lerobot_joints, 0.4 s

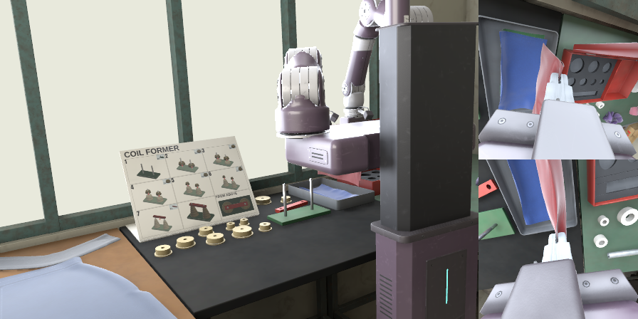R joints 7 11 44 100 0 24 -11, 386 -230 190, -1 0 -100, 8 -100 0, 2. L joints -35 67 11 38 15 46 33, 562 -218 190, 15 -34 -93, 8 -93 35, 2. Torso joints 788. Base. Camera -818 743 460, 90 -39 -18, -41 -91 -7
{"right_j1.pos": 6.9, "right_j2.pos": 11.4, "right_j3.pos": 44.0, "right_j4.pos": 100.5, "right_j5.pos": 0.1, "right_j6.pos": 24.3, "right_j7.pos": -11.5, "right_grip.pos": 3, "left_j1.pos": -35.5, "left_j2.pos": 67.3, "left_j3.pos": 11.2, "left_j4.pos": 37.7, "left_j5.pos": 15.0, "left_j6.pos": 45.6, "left_j7.pos": 32.7, "left_grip.pos": 2, "t1.pos": 788.2, "forward.pos": 0.0, "left.pos": 0.0, "turn_left.pos": 0.0}

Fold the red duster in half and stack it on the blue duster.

{"right_j1.pos": 6.9, "right_j2.pos": 11.3, "right_j3.pos": 44.0, "right_j4.pos": 100.5, "right_j5.pos": 0.0, "right_j6.pos": 24.3, "right_j7.pos": -11.4, "right_grip.pos": 1, "left_j1.pos": -35.5, "left_j2.pos": 67.3, "left_j3.pos": 11.2, "left_j4.pos": 37.8, "left_j5.pos": 15.0, "left_j6.pos": 45.5, "left_j7.pos": 32.7, "left_grip.pos": 0, "t1.pos": 788.2, "forward.pos": 14.4, "left.pos": -4.2, "turn_left.pos": 0.0}
